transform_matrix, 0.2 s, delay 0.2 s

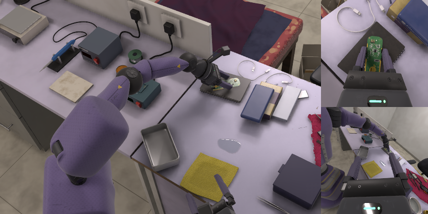R 345 -64 282, -17 98 -7, 89 19 42, 68. L 519 450 27, 71 -2 -71, -3 -100 0, 38. Camera 299 -499 1142, -2 63 -78, 98 -14 -13
right matrix: -0.431 0.886 -0.173 0.345 -0.011 0.187 0.982 -0.064 0.902 0.425 -0.071 0.282; gripper: 0.068
left matrix: 0.706 -0.026 0.708 0.519 -0.018 -1.000 -0.018 0.450 0.708 0.000 -0.706 0.027; gripper: 0.038

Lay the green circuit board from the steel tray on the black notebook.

right matrix: -0.431 0.885 -0.173 0.345 -0.012 0.186 0.982 -0.064 0.902 0.426 -0.070 0.282
left matrix: 0.708 -0.026 0.706 0.519 -0.017 -1.000 -0.020 0.449 0.706 0.002 -0.708 0.027; gripper: 0.053
